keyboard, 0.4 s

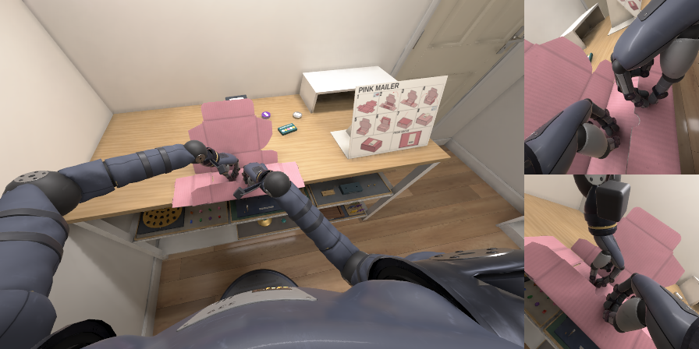R -52 566 371, -19 97 14, -39 -21 89, 0, tips 15 37 125, 23 51 123, 5 48 120, -10 40 66, -21 39 59. L -126 596 422, 1 100 -10, -65 -7 -76, 5, tips 15 -36 124, 23 -57 125, 6 -57 124, -10 -40 66, -22 -39 60. Base. Head -10 55. Camera 1414, 0 81 59, 100 0 0

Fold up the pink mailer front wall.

R> d1 r8 s8 z13 index 1 4 2 middle 1 9 4 L> z12 index 1 -1 0 middle 0 -1 0
